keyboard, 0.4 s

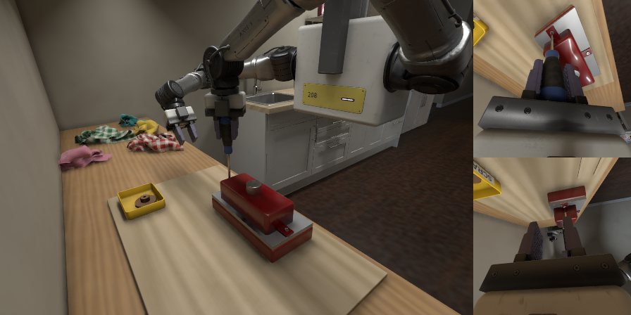R -169 252 752, 38 75 -55, 82 0 57, 34. L -31 192 606, 0 100 0, 98 0 -18, 29. Base. Camera 427, -1 40 92, 100 3 0

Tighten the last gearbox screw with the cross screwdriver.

L> f9 q20 x28
